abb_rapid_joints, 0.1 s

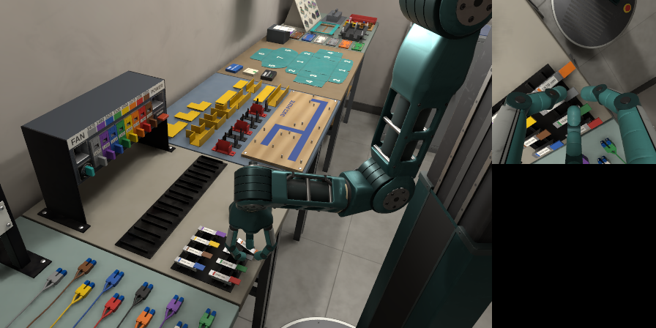R joints -11 -6 110 -39 -111 -91, 318 -13 46, -6 3 -100, 2 100 3, 22, tips 0 -19 152, 17 10 152, -17 10 153. Torso joints 811. Base. Camera 395 551 684, -8 -81 -58, -100 4 7
MoveAbsJ [-11.2,-6.5,109.7,-39.5,-110.7,-91.0], vmax, fine, tool0;
g_MoveTo 21.9;
Set_thumb [0.0,-19.4,152.4];
Set_index [16.6,9.6,152.1];
Set_middle [-16.7,9.6,152.8];
Set_torso [811.3];
Set_base [0.0,0.0,0.0];

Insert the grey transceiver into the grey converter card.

MoveAbsJ [-11.1,-6.6,106.5,-38.7,-108.1,-88.8], vmax, fine, tool0;
g_MoveTo 22.1;
Set_thumb [0.0,-20.2,152.3];
Set_index [17.0,9.4,152.3];
Set_middle [-16.7,9.9,153.1];
